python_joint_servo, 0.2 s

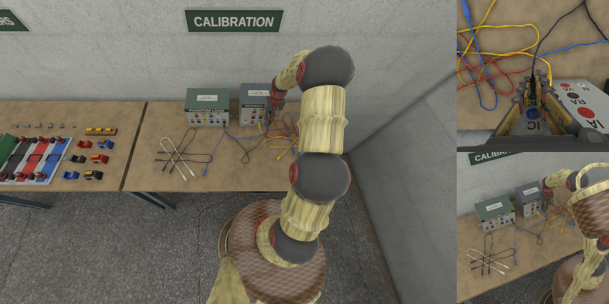R joints 11 31 23 84 0 41 -6, 654 -117 107, 0 0 -100, 9 100 0, 10. Torso joints 273. Base. Camera 44 184 925, 46 -5 -88, -10 -100 0
arm.servo_j([0.187, 0.547, 0.407, 1.464, 0.001, 0.714, -0.097])
arm.gripper.move(0.010)
torso.move(0.273)
base.move(0.000, 0.000, 0.000)

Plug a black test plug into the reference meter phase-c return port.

arm.servo_j([0.186, 0.550, 0.405, 1.457, 0.002, 0.709, -0.095])
arm.gripper.move(0.000)
